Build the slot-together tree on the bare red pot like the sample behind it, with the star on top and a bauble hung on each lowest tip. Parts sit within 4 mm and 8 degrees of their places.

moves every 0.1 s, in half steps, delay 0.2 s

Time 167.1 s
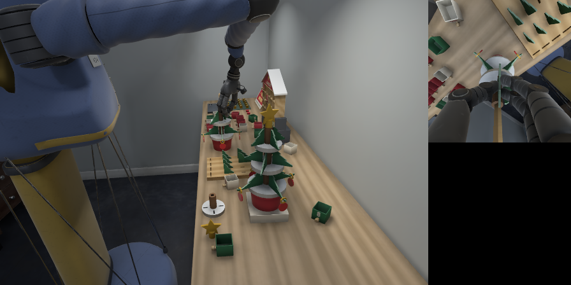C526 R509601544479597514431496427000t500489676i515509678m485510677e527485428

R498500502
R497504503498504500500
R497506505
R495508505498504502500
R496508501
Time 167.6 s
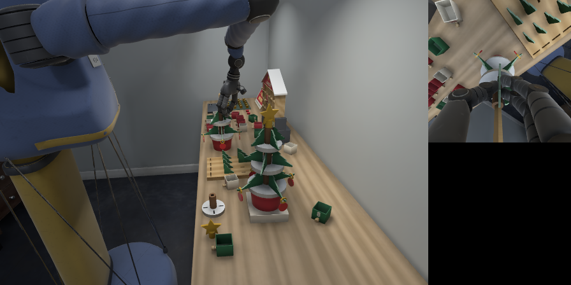C526 R509602544479597514430495429000t500489676i515509678m485510677e527486428

R498506502500502500500
R500506502
R498508502e499500506
R498508502e499500506
R498506502e499508504
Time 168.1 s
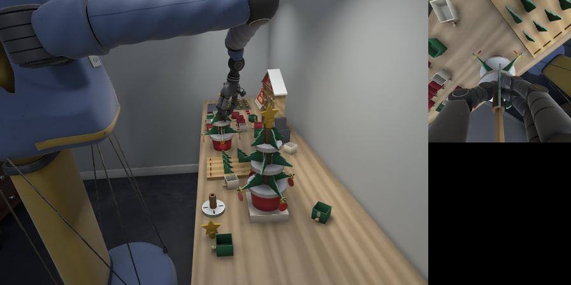C526 R509605545479597513429494430000t500489676i515509678m485510677e527487429

R498506502500498500500
R498506502
R500504502
R498502502
hold
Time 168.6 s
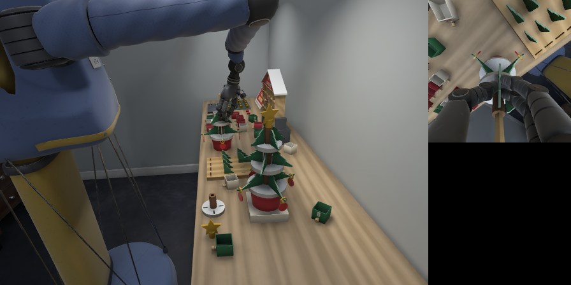C526 R509607545479597513430494429000t500489676i515509678m485510677e527488430

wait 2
Rt500510496i500492497m500492497
Rt500500499i500499500m500499500
Rt500498500i500501500m500501500
R498496502t500498500i500503500m500503500
R500482500t500497500i500504500m500504500
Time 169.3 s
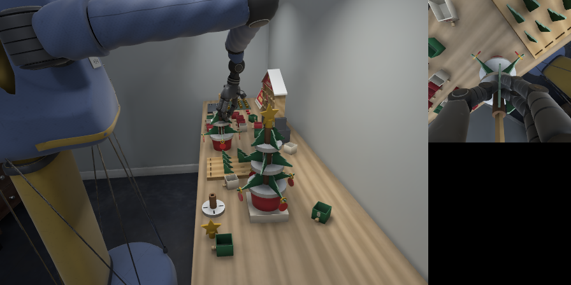C526 R509607545479597513430494429001t500487676i515510678m485511678e527488430

R502462498t500495500i500507500m500505500
R503452497t500496500i500505500m500504500
R501452494m500503500
R502460490500496500500
R505470485500492500500
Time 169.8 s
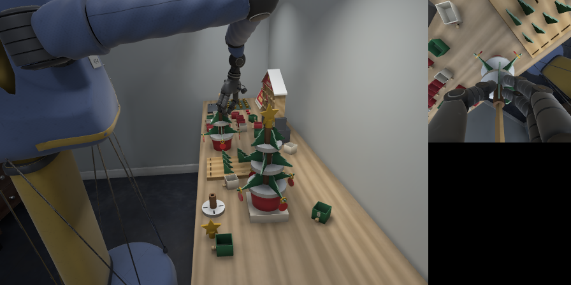C526 R510598544479597514430494429012t500482676i515517678m485516678e527483427

R509484479500490500500
R512496472500486500500
R516512458500480498500
R518528447500474498500
R519538441500470498500e504504472
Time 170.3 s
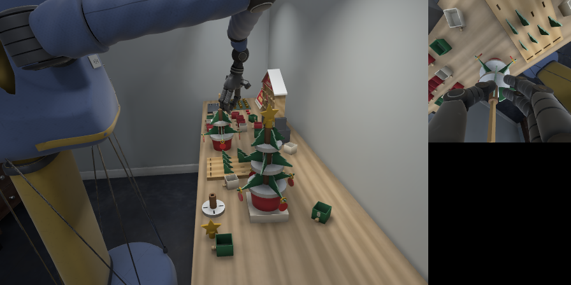C526 R514596536478597511439495421013t500482676i515517678m485517678e527479421

R520544439502470498500e503502470
R515538450502474498500e501504476
R511534459500478498500e502512484
R514536454500476498500e502510482
R519550443500470498500
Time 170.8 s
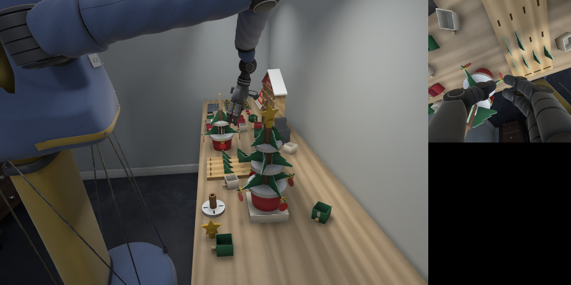C526 R519606521476597507461497408013t500482676i515517678m485517678e528480414

R520558439502466498500
R517560440502466500500
R512550456500474500500
R506538473500480498500
R505536477500480498500
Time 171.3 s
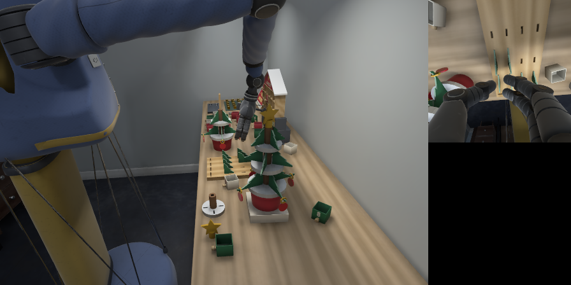C526 R525622506475597502489499401013t500482676i515517678m485517678e528484410

R506542475500480498500
R504542480500486498500
R503536488500492500500
R499538496500496500500
R498544502
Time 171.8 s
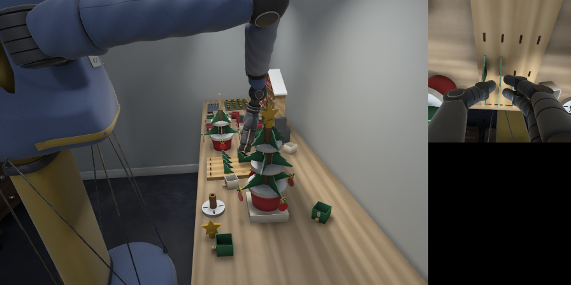C526 R527633500475597499504500400013t500482676i515517678m485517678e529489410

R498542502
R498534502
R498518502
R498504502
Re502498502
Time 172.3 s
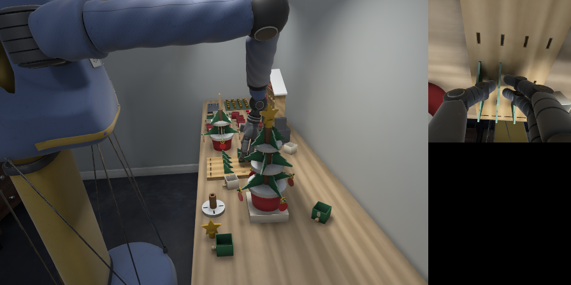C526 R527643500475597499504500400013t500482676i515517678m485517678e529496413

hold
hold
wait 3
R500496502
hold
hold
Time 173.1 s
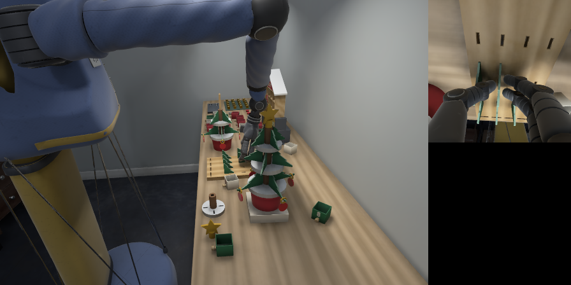C526 R526643500475597499504500400013t500482676i515517678m485517678e529495413

hold
Rt500504500i500494499m500496500
R500498502i500494499
Rt500504500i500495500m500496500
Rt500504500i500496500m500495500
Rt500504500i500496500
